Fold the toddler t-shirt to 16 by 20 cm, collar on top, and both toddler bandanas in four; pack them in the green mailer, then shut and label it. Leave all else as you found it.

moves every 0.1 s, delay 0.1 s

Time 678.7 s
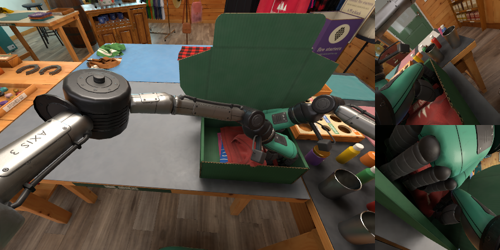C546 R576611349513589543401513504000t514540624i518552626m504543624r487547622l472549609e620556252 L572611312513599497403514520005t513465625i521446626m504444624r487449622l472449610e465540304 E506540

hold
hold
R500499500
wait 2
R498492500500500501500 L498492500e498498502
R497485500 L497484500500500501500e494495502
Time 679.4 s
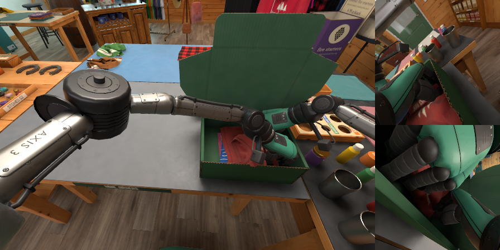C546 R575611349514589543401514504000t514540624i518552626m504543624r487547622l472549609e620556252 L572611312513599497403514520005t513465625i521446626m504444624r487449622l472449610e465540304 E506540

R495477501500500502500 L495477500500499502500e493489503
R494475500500501503500 L494474499501500503500
R492472500499500503500 L492471499501500503500
R491469500499500503500 L491468499501500503500
R488466501499500503500 L489467500500500503500
